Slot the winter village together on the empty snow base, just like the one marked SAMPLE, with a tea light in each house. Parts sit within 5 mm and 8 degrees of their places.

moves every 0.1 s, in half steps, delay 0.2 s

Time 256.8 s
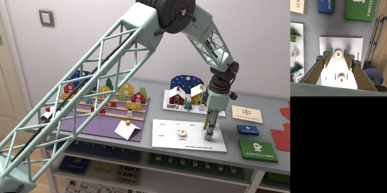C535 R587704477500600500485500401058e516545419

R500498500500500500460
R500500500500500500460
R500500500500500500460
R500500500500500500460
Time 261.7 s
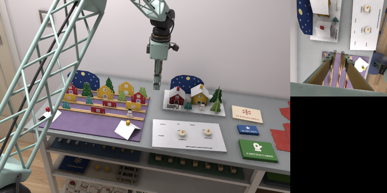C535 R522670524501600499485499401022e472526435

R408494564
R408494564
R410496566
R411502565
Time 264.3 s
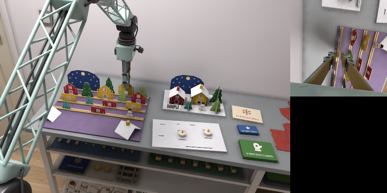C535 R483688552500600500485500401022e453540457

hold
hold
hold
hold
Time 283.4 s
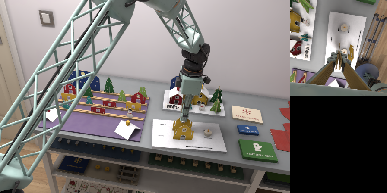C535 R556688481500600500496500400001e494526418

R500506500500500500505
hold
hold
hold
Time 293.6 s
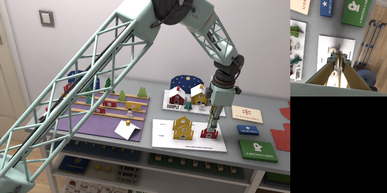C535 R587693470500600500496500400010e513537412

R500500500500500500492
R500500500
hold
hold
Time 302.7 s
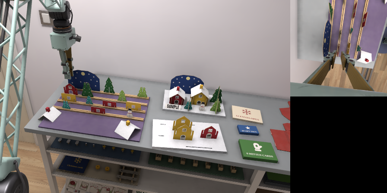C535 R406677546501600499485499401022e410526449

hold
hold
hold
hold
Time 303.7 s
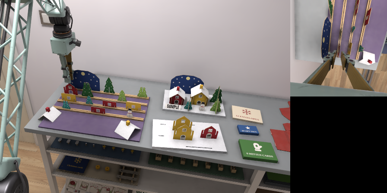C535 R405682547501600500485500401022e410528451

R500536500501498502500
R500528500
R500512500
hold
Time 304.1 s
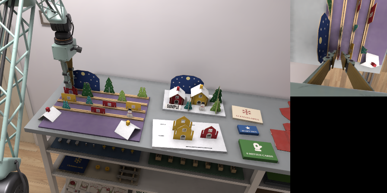C535 R406691547500600500485500401022e410532455

hold
R500500500500500500478
hold
hold
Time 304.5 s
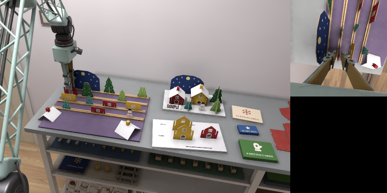C535 R406692547500600500486500401022e410533456

hold
hold
hold
hold
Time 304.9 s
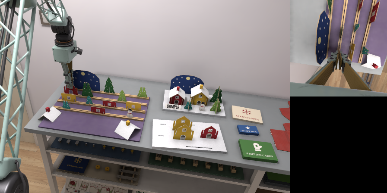C535 R406692547500600500486500401001e410533456

hold
R500480500
R500456500
R500426500
R503410500
R508398497
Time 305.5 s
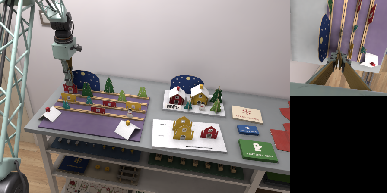C535 R406686547500600501486501401001e410531454

R520396493
R546414485
R575436476
R596472468
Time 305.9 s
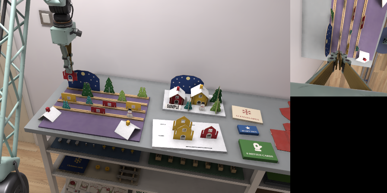C535 R409665546500600501486501401001e411522444

R603496464497498500500
R606510465
R606512465498498497500
R605512463
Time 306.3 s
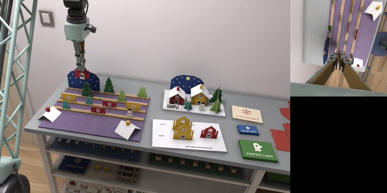C535 R428660539499600501487500401001e421516437

R605514463
R605514463500498497500
R606514465
R606514465498498497500
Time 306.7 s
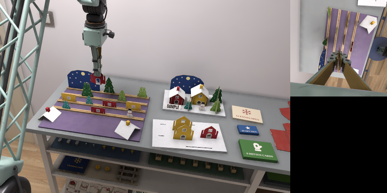C535 R451662531499600500488500401001e432514434

R605514463498498497500
R605514463
R605512463
R605514466499498496500
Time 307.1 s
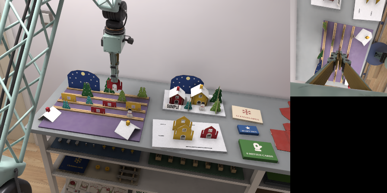C535 R473665524498600500489500401001e444514431

R603514464
R603512464500498497500
R606512465500498497500
R606512465
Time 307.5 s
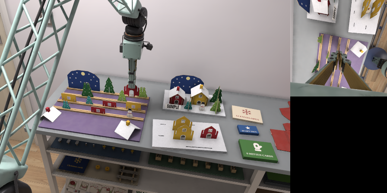C535 R498669515499600500491500400001e458515428

R605514466498498497500
R605514463
R605516463
R605512463500498497500
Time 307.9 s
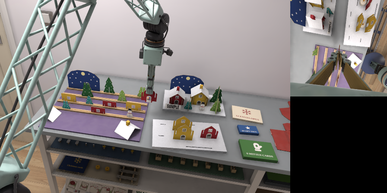C535 R517671508498600500492500400001e468518426

R605514466
R605514466
R605514463499498496500
R605514463
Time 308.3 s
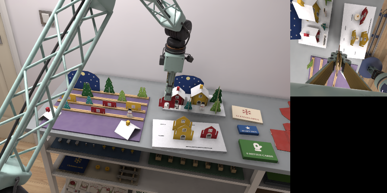C535 R540674501498600500493500400001e480522423

R605514466
R605514466500498497500
R606514465
R605516463
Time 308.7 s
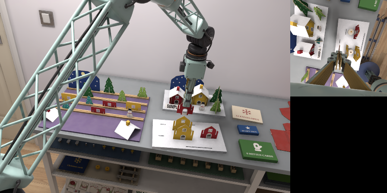C535 R562676493498600500495500400001e493528421

R597522466499498496500
R575536476
R549550485
R524548492
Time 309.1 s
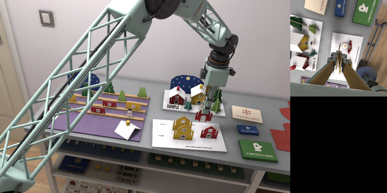C535 R583680486498600500496500400001e507536418

R508534497
R498516501
hold
hold
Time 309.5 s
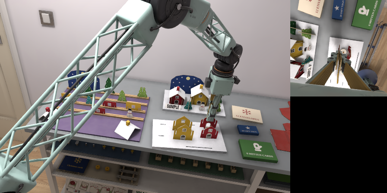C535 R588689484499600500496499400001e512542419

hold
hold
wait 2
R498504501
R498508501
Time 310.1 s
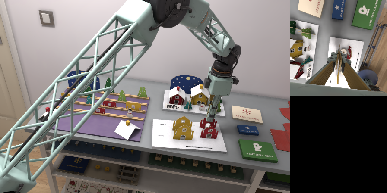C535 R588689484500600500496500400001e512542419

R498512501
R500512500
R500514500
R500514500
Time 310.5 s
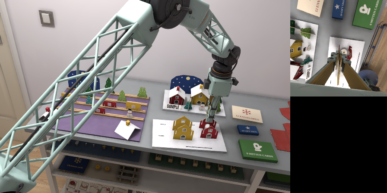C535 R588691484500600499496499400001e512543420

R500512500
R500508500
hold
hold
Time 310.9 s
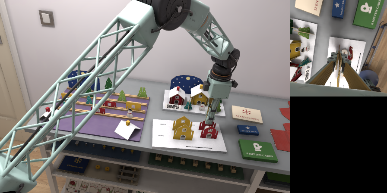C535 R588694484500600499496499400001e513544421

R500504500500500500510
hold
hold
hold
hold
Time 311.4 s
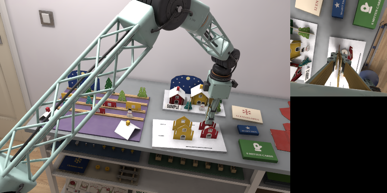C535 R588694484500600500496500400009e513544420

R500500500500500500492
hold
hold
hold
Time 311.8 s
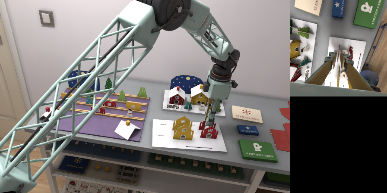C535 R588694484500600500496500400015e513544421

hold
R500480500500500500511
R500458500
R497430500
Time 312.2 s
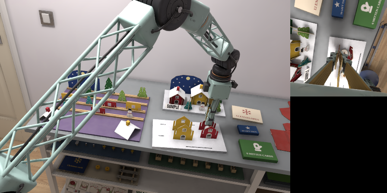C535 R588694484500600500496500400006e513544421

R488420501500500500516
R458430507500502500500
R425452514
R403482518498504501500
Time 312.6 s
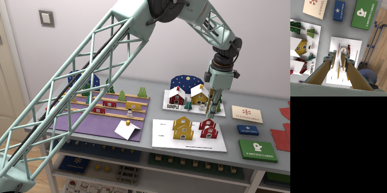C535 R586679485500600500496500400022e509538417

R394498520
R393508518498504501500
R393508518
R392508516500502503500
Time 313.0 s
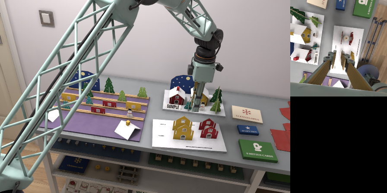C535 R566676488501600500494500400022e497528417

R393508518501504504500
R393508518
R394508520498504504500
R392508519
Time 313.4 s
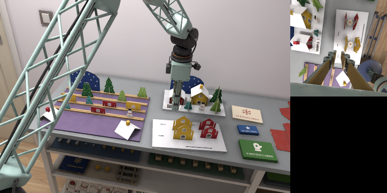C535 R543678492502600501491501400022e484521419

R393510518500502503500
R393508518501504504500
R393508518501504504500
R396508518
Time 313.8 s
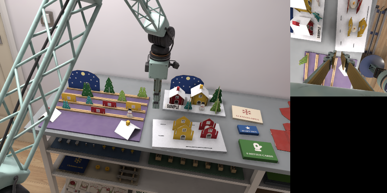C535 R520679496502600500489500401022e472517422

R399508516500502503500
R414514515
R431520512501502504500
R460524507501502504500
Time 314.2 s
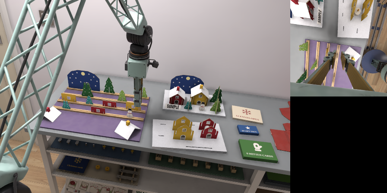C535 R499681500502600500486500401022e461514424

R485524504
R498516501
hold
hold
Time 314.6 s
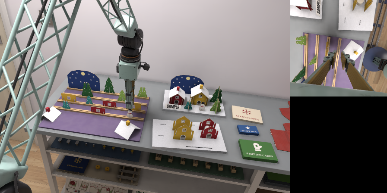C535 R491686501501600500485500401022e457515427

hold
hold
hold
hold
R500512500
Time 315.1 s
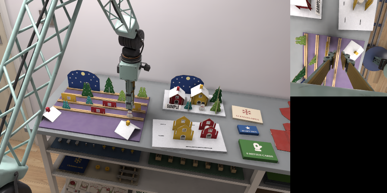C535 R491686501500600500485500401022e458515428

R498524501
R498534501
R498534501
R500530500
R500522500
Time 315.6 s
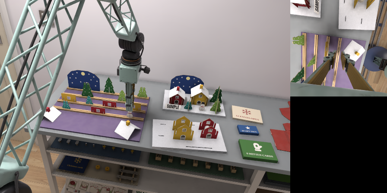C535 R491690501500600500485500401022e459517430

hold
hold
hold
R500500500500500500478
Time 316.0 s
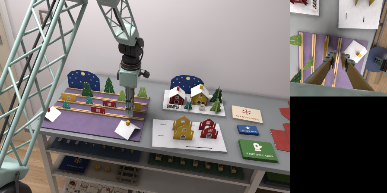C535 R491695501500600500485500401022e460520433

hold
hold
hold
hold
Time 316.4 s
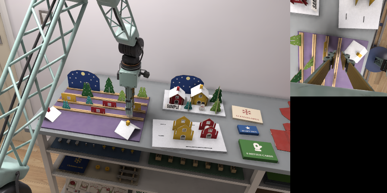C535 R491695501500600500485500401020e460520433

hold
hold
hold
R502482499
R509462498
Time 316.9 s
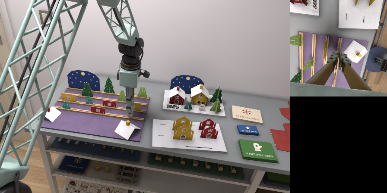C535 R491695501500600500485500401002e460520433

R534450495500498500500
R562454493
R589476488497496502500
R603494487498496501500
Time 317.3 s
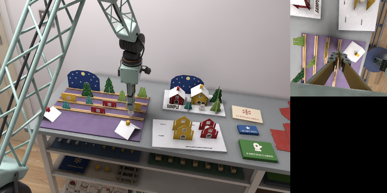C535 R494688501501600501486501401002e459516428

R610508487499494498500
R610506487500494497500
R612506485500494497500
R612506485499496496500
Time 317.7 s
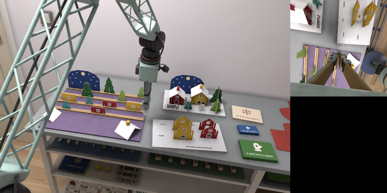C535 R514686498498600500489499401002e471519426

R610506487501496494500
R606506488501494494500
R590514490
R571518491500496497500
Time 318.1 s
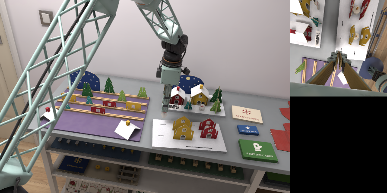C535 R537686495498600500493499400002e484525425

R542524493
R518524497
R502518499
hold
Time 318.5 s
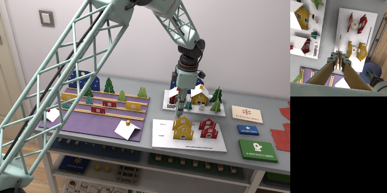C535 R553690494498600500496500400002e493531425

hold
hold
hold
hold
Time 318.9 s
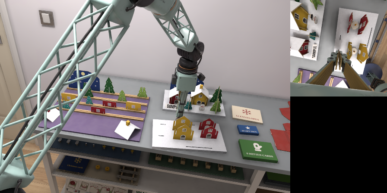C535 R553692493500600500496500400002e493531425

hold
R501504502
R502508503
R502510503
R500510500
R499512498
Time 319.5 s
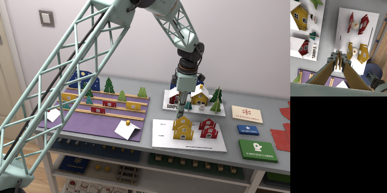C535 R553693494499600500496500400002e494532426

R500514500
R501512502
R500508500
R500506500
